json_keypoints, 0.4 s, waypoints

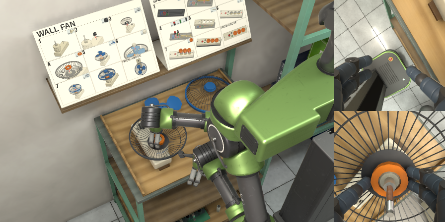R 479 270 1014, 0 0 -100, -74 67 1, 52, tips 0 -36 145, 12 33 147, -12 33 147. L 266 223 997, 3 21 -98, 79 -61 -10, 51, tips 0 35 145, 12 -34 147, -12 -34 147. Base. Camera -407 675 2354, 57 -29 -77, -47 -88 -1
{"right": {"points": [479.1, 269.3, 1133.7, 505.3, 245.5, 1013.5, 451.9, 293.9, 1013.9], "thumb": [0.0, -35.8, 145.4], "index": [11.5, 33.3, 146.7], "middle": [-11.5, 33.4, 146.7]}, "left": {"points": [261.7, 197.9, 1114.1, 293.8, 201.6, 993.1, 237.6, 244.8, 1000.5], "thumb": [0.0, 34.7, 145.3], "index": [11.5, -33.6, 146.8], "middle": [-11.5, -33.8, 146.7]}, "base": [0.0, 0.0, 0.000]}

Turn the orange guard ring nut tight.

{"right": {"points": [478.8, 268.4, 1133.9, 513.6, 279.7, 1013.8, 442.7, 258.7, 1014.1], "index": [11.5, 34.9, 146.7], "middle": [-11.5, 34.6, 146.7]}, "left": {"points": [261.3, 197.4, 1114.3, 293.6, 201.1, 993.3, 237.0, 244.5, 1000.8], "thumb": [0.0, 34.7, 145.9], "index": [11.5, -33.9, 146.8], "middle": [-11.5, -33.4, 147.0]}, "base": [0.1, 0.0, 0.000]}
